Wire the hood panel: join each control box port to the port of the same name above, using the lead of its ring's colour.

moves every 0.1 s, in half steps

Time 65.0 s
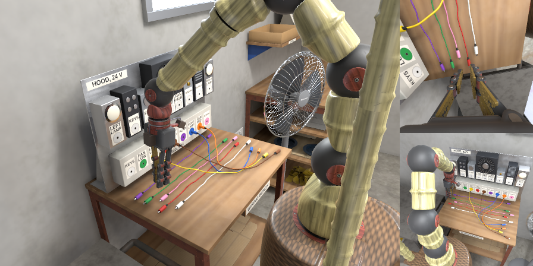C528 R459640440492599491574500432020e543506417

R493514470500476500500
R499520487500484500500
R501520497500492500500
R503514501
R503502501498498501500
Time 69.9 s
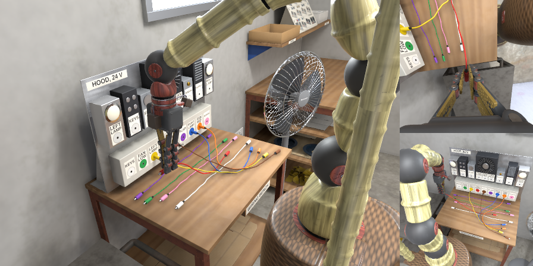C528 R470615428496600497574501433011e562499408

R528390464504512494500
R532392464504512494500
R537394464503512492500
R539396465503510492500
R538398463503510492500
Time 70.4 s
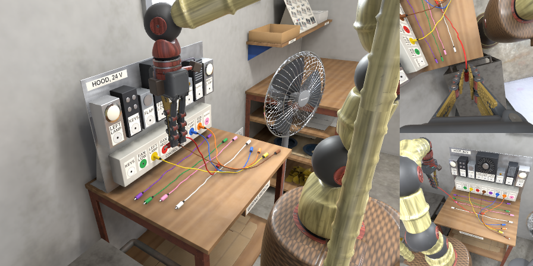C528 R478588418501600502567501426012e578495404

R537406466504510494500
R534416469504510494500
R530424474502510495500
R526432475502508495500
R524438480502508495500
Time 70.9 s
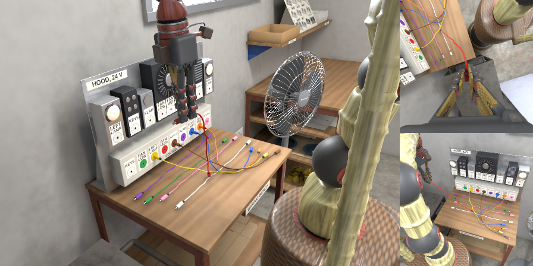C528 R486568411505600505560501420012e586494403

R522446486502508495500
R520454496501510497500
R517462508499510498500
R509478531500514500500
R502498554498520501500
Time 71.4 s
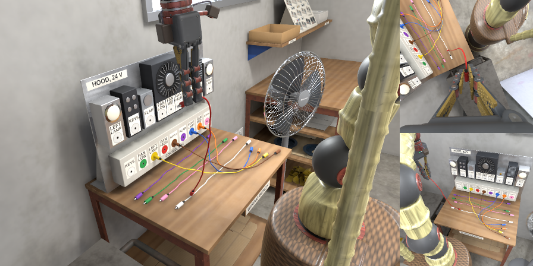C528 R489560414507600504552500414012e589494403

R494520579497524503500
R490534596498528505500
R490540605501530506500
R489540608501530508500
R488540606501528508500
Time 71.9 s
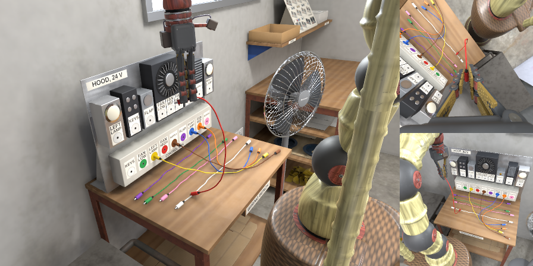C528 R486569439503600500528499404012e582494402

R488540606501528508500
R488540606501528508500
R488540606501530508500
R488542606503530507500
R488542606503530507500
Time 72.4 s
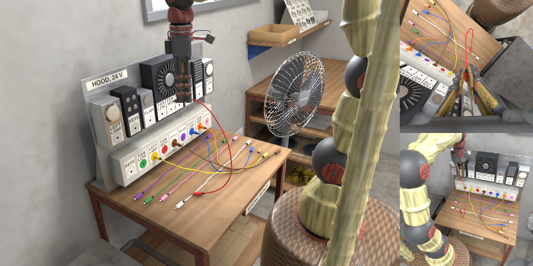C528 R482580467497600499502499400012e571495409

R487544604503530507500
R489550597503530507500
R491562578504530509500
R494576555504530509500
R498594529504530509500
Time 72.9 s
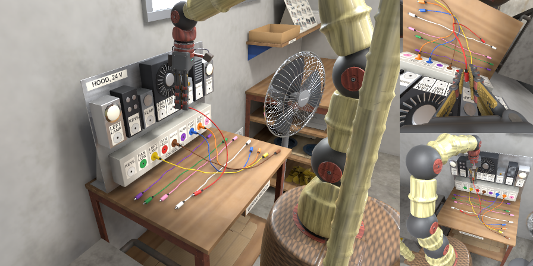C528 R479597487490600502476499403012e562498419

R495606513503530507500
R494612505505530506500
R493614503505528506500
R491614504505528506500
R488610508503528507500
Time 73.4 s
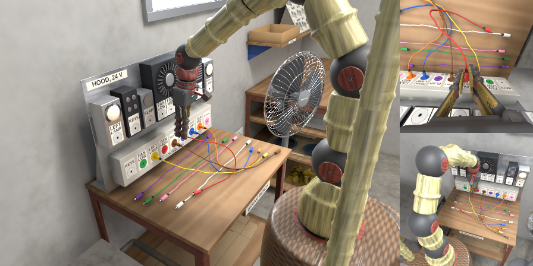C528 R476627490486599508451500413012e555503425

R479604512503524507500
R472596517505518506500
R469572518503510503500
R470546520
R476522515
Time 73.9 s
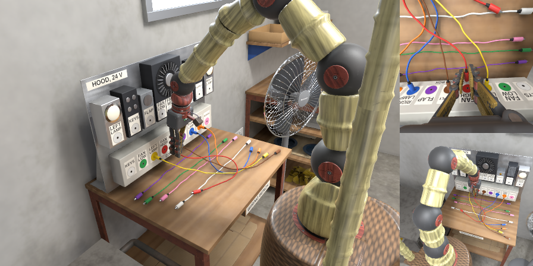C528 R469646495485598511442500419012e542511435

R485508511501500502500
R492500506
R494496505
R495498504
hold
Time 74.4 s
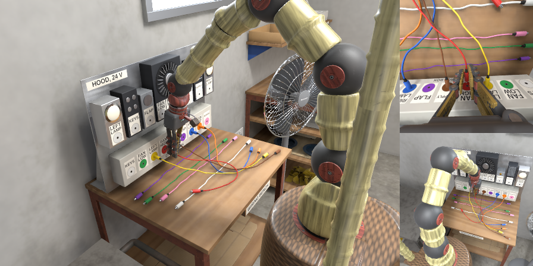C528 R466647497484598511442500419011e540513437

R500498500
hold
hold
hold
R499498503
R495498504
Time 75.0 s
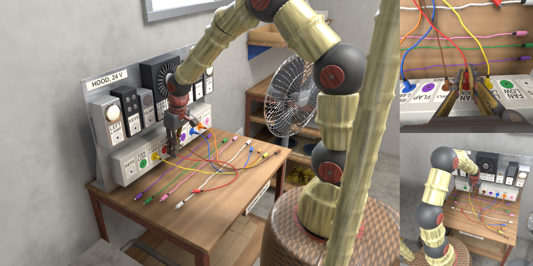C528 R466647497484598511442500419011e539513437

R492498506
R492496506
R492496508
R494496507
R494494507501500502500
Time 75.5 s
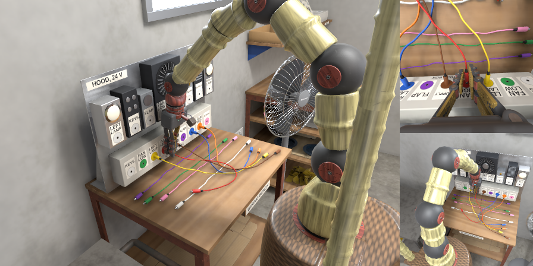C528 R464647498485598511442500419012e538514438

R491492509
R486490513502500505500
R484488514504500505500
R481486515505502506500
R478486519506502508500
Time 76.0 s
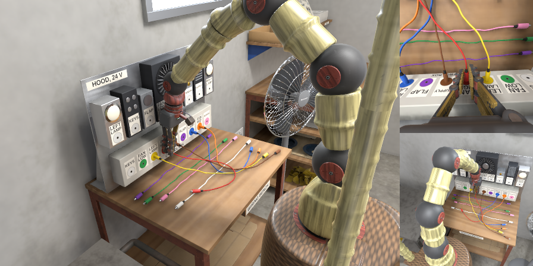C528 R462647499484598512442500419012e537514439

hold
R482490514
R482490514
hold
R486490513
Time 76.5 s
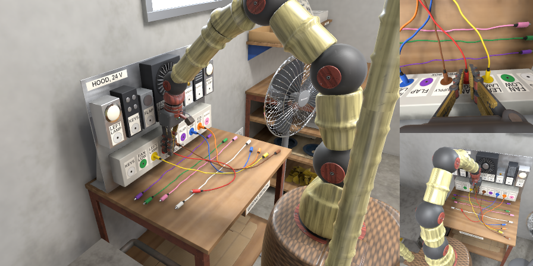C528 R462647499484598512442500419012e536515439

R495494504
R505496498505500506510
R507498497504500505508
hold
hold
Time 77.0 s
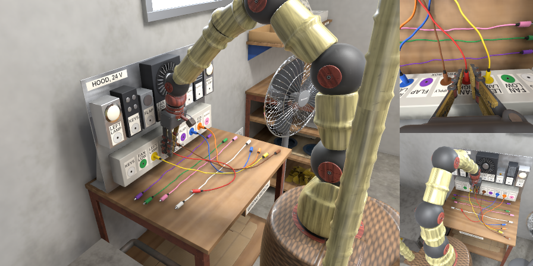C528 R462647499481597514442500419021e538514438

hold
R504494498
R504494498
R505488498
R512476492
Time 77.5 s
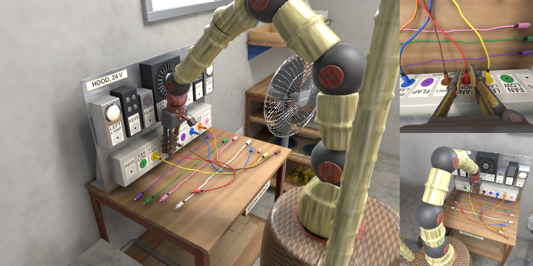C528 R463646499481597514442500419020e539513437

R525460482
R538450472500498500500
R543450468499492498500
R541460464497484499500
R536470453497476497500
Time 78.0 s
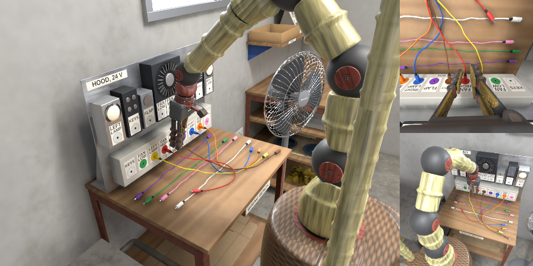C528 R472635491480597512448500414020e550506429

R533476441498468495500
R530476434498464495500
R530478430498462495500
R529478428498462495500
R529480428498462495500
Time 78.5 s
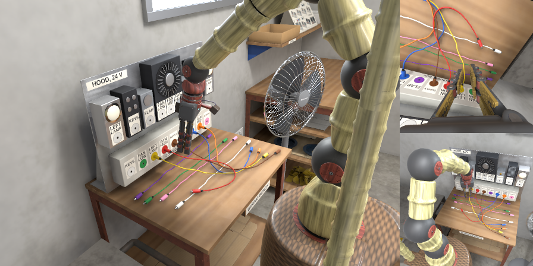C528 R480630473482598505478501402020e559502419

R528480431498462495500
R527480429498462495500
R527478429498462495500
R528478431498464495500
R527482438499468494500
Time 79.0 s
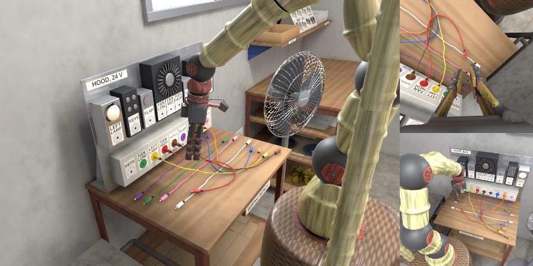C528 R487625455486599499511501401020e569499410

R522484446500474496500
R515488460498482496500
R512490473
R508494488
hold
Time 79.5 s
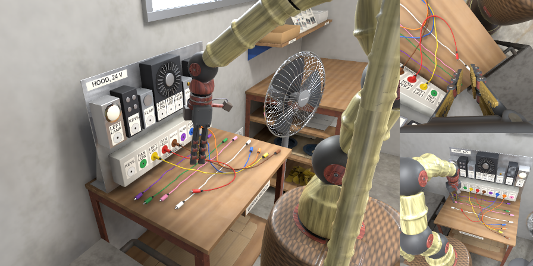C528 R489623447489599498522500402020e575498406

hold
hold
R501510506
R498526514
R493554527500502500500
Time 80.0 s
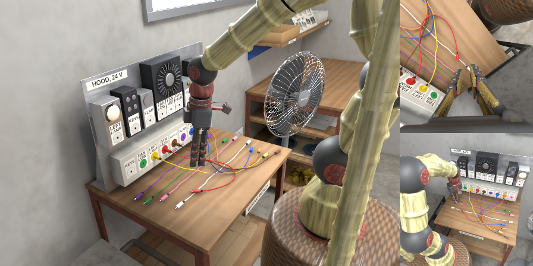C528 R489627449489599497522500402020e572499408

R487572539501504502500
R488576538
R491564535501502502500
R495544524
R499526513
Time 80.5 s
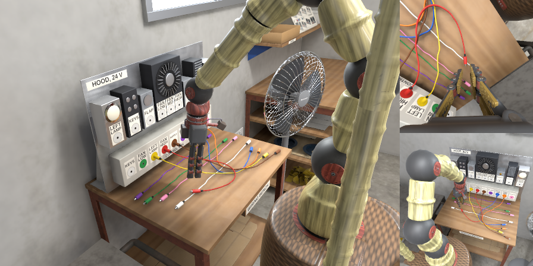C528 R485644457489599497520500402020e558503417

R501510506
hold
R503496501500502500500
hold
hold
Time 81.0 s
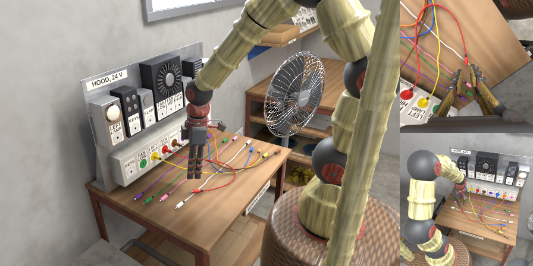C528 R485645458488599498519500402020e557504418

R507510501
R512524503
R519542503
R519550504
R519548504500498500500
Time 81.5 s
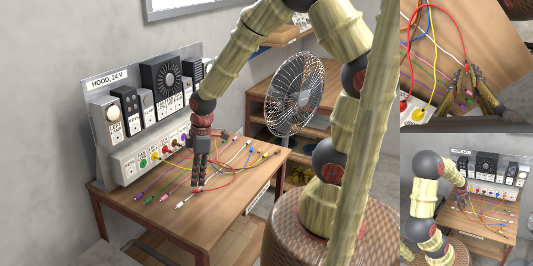C528 R488655459489599497519500402020e554506421

R515538504
R512528501
R506522499
R506518499
R504516500
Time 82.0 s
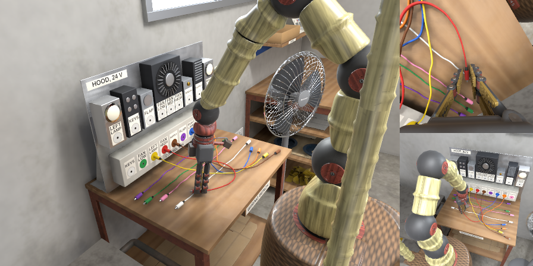C528 R490662459489599497520500402020e550509425

R504512500
R503508501
R504504500
hold
R504504500500500500500
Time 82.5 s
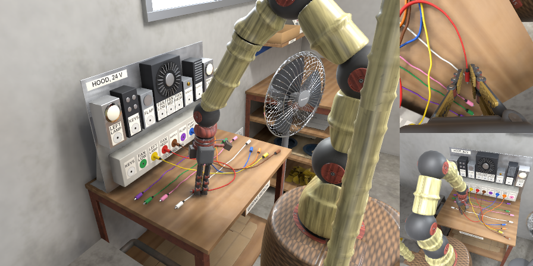C528 R490663459488599498520500402019e549510425

R504504500500500500481
hold
hold
hold
hold
hold
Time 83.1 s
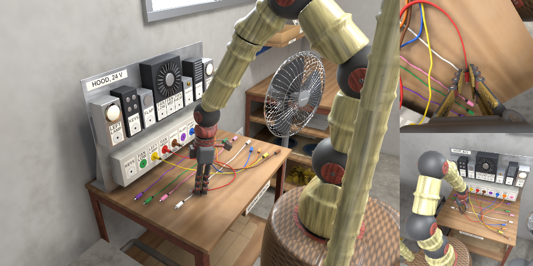C528 R490663459488599499520501402013e549510425

hold
R505502496
hold
hold
hold
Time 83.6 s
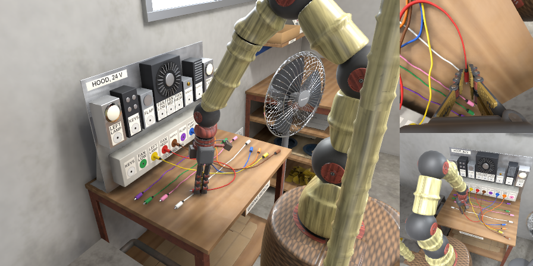C528 R490663460488599499520501402011e549510425

hold
R505484496
R505462498497502499500
R505430511498508501500
R511408524499516503500
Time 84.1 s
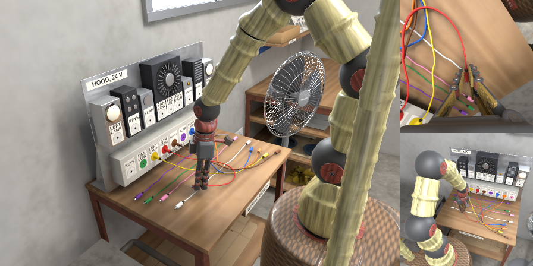C528 R491657460488599498517500402011e553507422

R514398537499524503500
R517398547501528502500
R515402559500532500500
R515406568501534502500
R514412577501534502500
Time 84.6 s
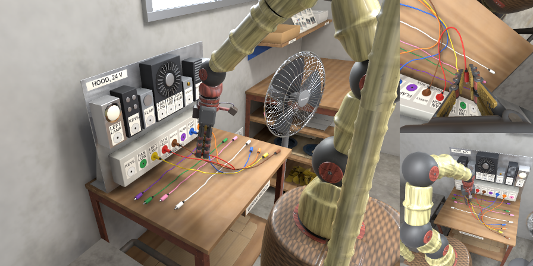C528 R494631472485599501492500400011e567500415

R517418582501532502500
R517424587501534502500
R513428588501534502500
R509430590502534504500
R503436591503534503500
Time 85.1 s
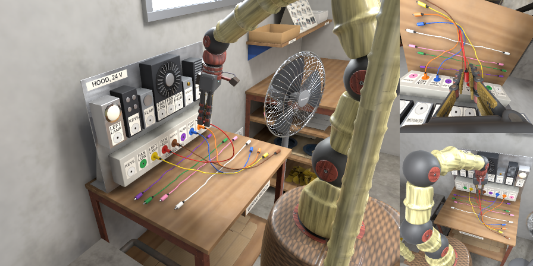C528 R497612495484598506463499407011e568499417

R494452579503532503500
R484472566503526501500
R466500557503520501500
R450518551503516501500
R448522541503510501500
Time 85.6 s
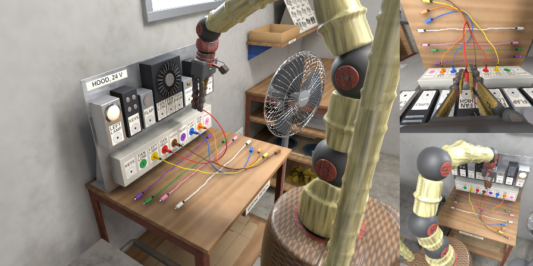C528 R491608512484598510443500418011e561501428

R457514530
R473506519
R484500509
R491498504
R493496503
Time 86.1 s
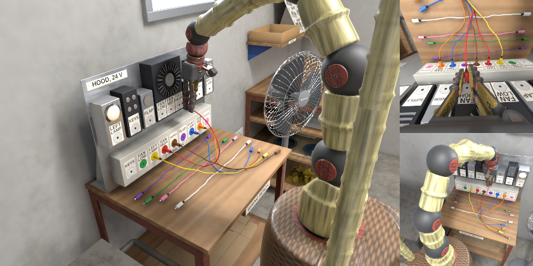C528 R483610518484598512442500419011e555503434

R495498502
hold
R500498500
hold
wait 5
R503498497
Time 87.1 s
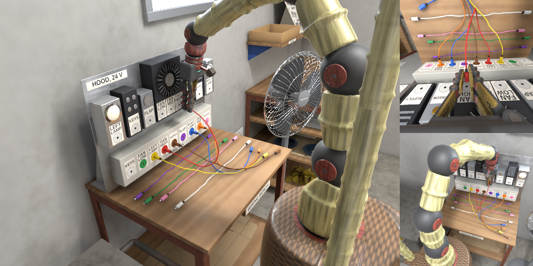C528 R482610518484598512442500419011e555504434

hold
hold
hold
R496496502
R494496505
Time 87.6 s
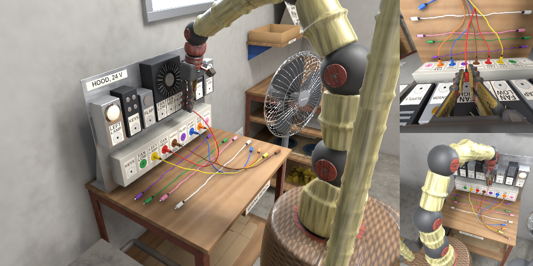C528 R482610518484598512442500419011e554504434

R492498508
R492498508
R494496505
R493496503
R493494503501500502500
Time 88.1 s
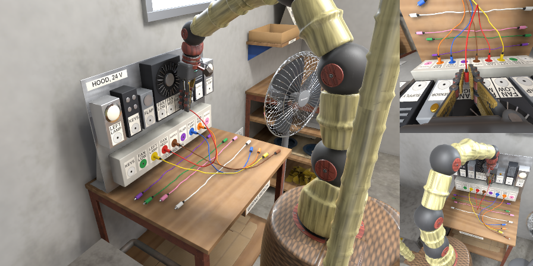C528 R479610520484598512442500419011e553505436

R492490506
R489484509502500504500
R483480512504500505500
R482480513505500506500
R481482515506500508500
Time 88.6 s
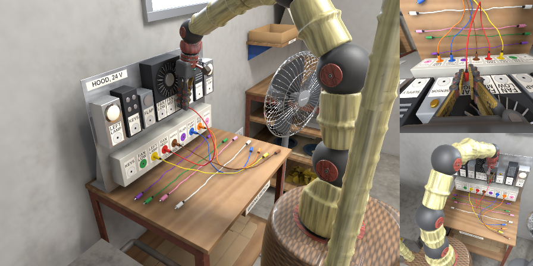C528 R478609521484598511442500419011e551505438

R483488512506500508500
R485488511
hold
hold
hold
hold
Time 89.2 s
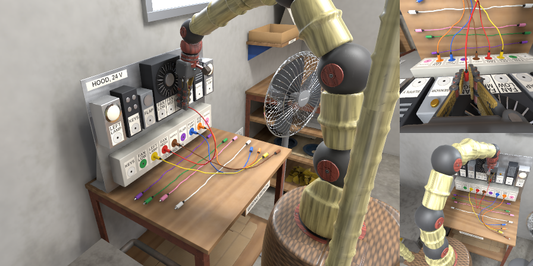C528 R478609522483598512442500419011e551506438

R495492502
R501496497505500506510
R505496496504500505508
hold
hold
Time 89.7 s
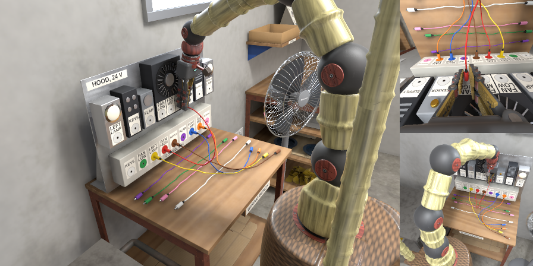C528 R478609522481597513442500419018e553505436

hold
hold
R503494497
R506486495
R511476491
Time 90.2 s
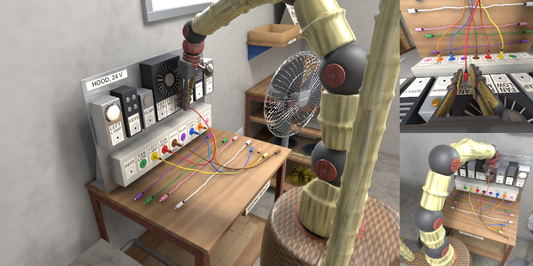C528 R479608521481597514442500419019e554504435

R525460482
R536450473500498500500
R538452468500494500500
R530466465499486498500
R509484457499478498500
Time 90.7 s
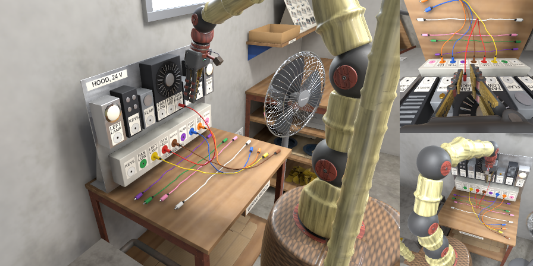C528 R486598513480597513448500415019e561500427

R492496447498470496500
R478506435498464496500
R471508430498462496500
R469510426497460497500
R470510428497460499500
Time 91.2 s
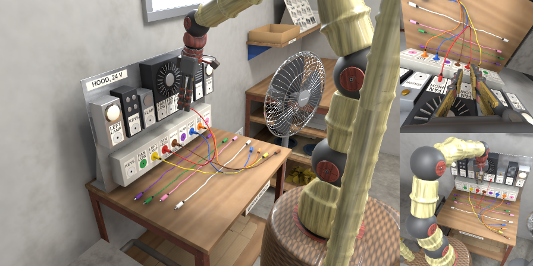C528 R479601496480598505478500402019e562499422

R470512428499460498500
R470514428499462498500
R470520432499462498500
R472528436499462498500
R476540441498460496500
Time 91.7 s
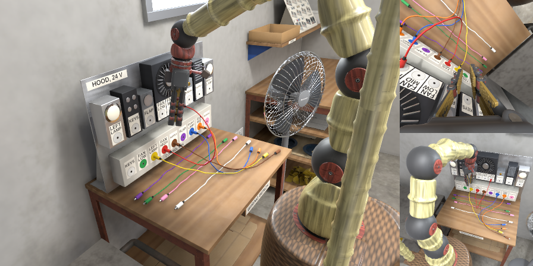C528 R471607479482598499513501401019e560499419

R477548444498460496500
R479554448499460498500
R477552449500462500500
R479554448500462500500
R479554448499462498500
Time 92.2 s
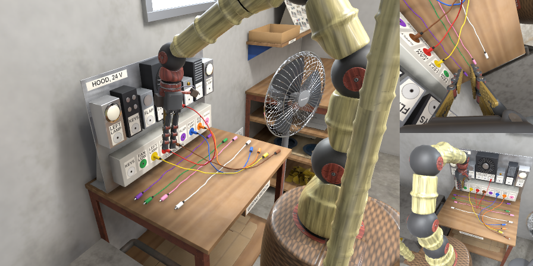C528 R465622465487599493547500412019e553502421

R479554448501460497500
R477554449502460499500
R480552450502462499500
R481552454500464500500
R486552464500466500500
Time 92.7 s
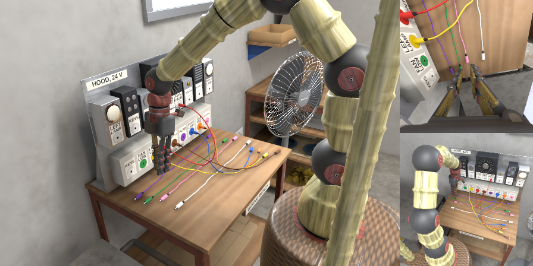C528 R459637452492599491574500433019e543507421

R493546479500472500500
R499536492500484500500
R504526498501492502500
R504514500
hold
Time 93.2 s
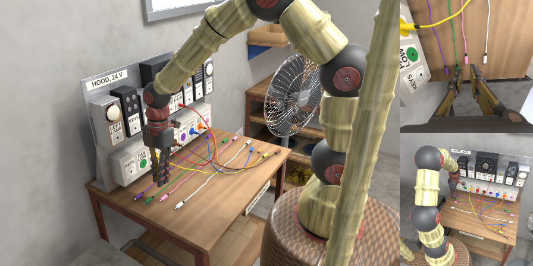C528 R458645450493599490581500442019e537510423

hold
hold
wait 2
R501496502
hold
hold
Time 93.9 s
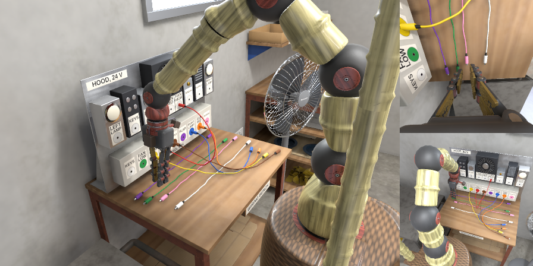C528 R457645450493599490581500442019e537510423

hold
R507510506
R509524511
R514542516
R514550518
R514548516500500500500
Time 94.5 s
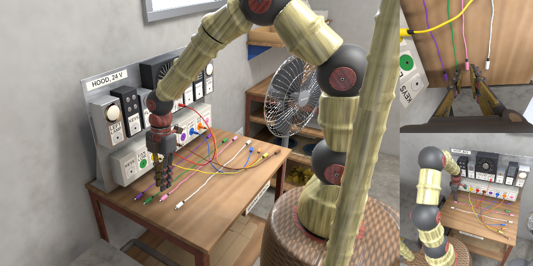C528 R459653453493599490581500442019e534513426

R512538512
R510526507
R505520502
R503516503
R503516503
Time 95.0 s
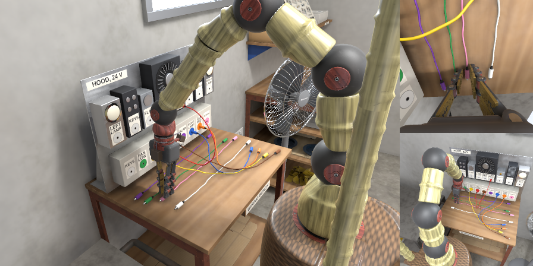C528 R461661455493599490581500442019e530517429

R503514503
R504510500
R504504500
hold
R504502500500500500481
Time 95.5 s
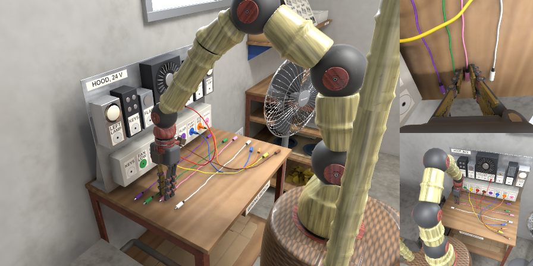C528 R461663455493599490581500442019e529518429

hold
hold
hold
R501500502
hold
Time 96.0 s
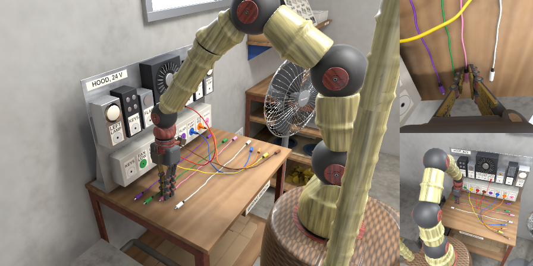C528 R461664455494599490581500442012e529518429

hold
hold
hold
hold
R503482501
